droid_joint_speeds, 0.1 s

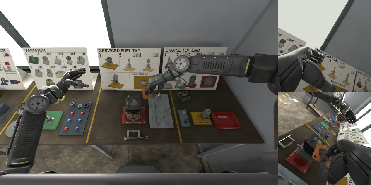R joints 96 41 -114 99 126 -39 -55, 483 -75 210, 0 6 -100, 0 100 6, 0, tips 15 30 90, 17 44 91, 5 37 54, -8 36 48, -18 34 44. L joints -7 34 14 116 85 -37 32, 504 255 299, 38 -90 -22, -92 -35 -17, 81, tips 13 10 103, 18 -89 104, 3 -89 105, -11 -90 102, -24 -88 86. Torso joints 814. Base. Head 0 53. Camera 128 0 676, 60 0 -80, 0 -100 0

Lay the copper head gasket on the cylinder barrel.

[0.13, -0.32, -0.16, 0.12, -0.20, 0.29, 0.65, 1.00, 0.000, 0.000, 0.000, 0.000, 0.000, 0.000, 0.000, 0.000, 0.000, 0.000, 0.000, 0.000, 0.000, 0.000, 0.000, 0.00, 0.00, 0.00, 0.00, 0.00, 0.00, 0.00, 0.00, 0.000, 0.000, 0.000, 0.000, 0.000, 0.000, 0.000, 0.000, 0.000, 0.000, 0.000, 0.000, 0.000, 0.000, 0.000, 0.000, 0.000, 0.000, 0.00, 0.00, 0.00]
